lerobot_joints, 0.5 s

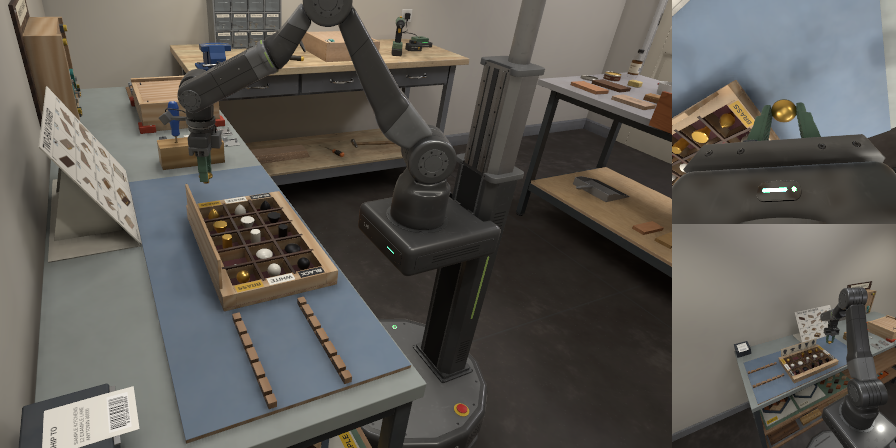R joints 22 45 74 0 61 2, 554 -272 94, 0 0 -100, -41 -91 0, 35. Torso joints 476. Base. Camera 781 896 660, -40 -75 -52, -90 44 6
{"j1.pos": 22.1, "j2.pos": 44.9, "j3.pos": 74.0, "j4.pos": -0.1, "j5.pos": 61.1, "j6.pos": 1.9, "grip.pos": 32, "t1.pos": 475.8, "forward.pos": 0.0, "left.pos": 0.0, "turn_left.pos": 0.0}

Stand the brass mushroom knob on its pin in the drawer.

{"j1.pos": 9.7, "j2.pos": 40.5, "j3.pos": 82.2, "j4.pos": 0.2, "j5.pos": 57.2, "j6.pos": 22.4, "grip.pos": 23, "t1.pos": 475.8, "forward.pos": -0.1, "left.pos": 0.2, "turn_left.pos": 0.0}
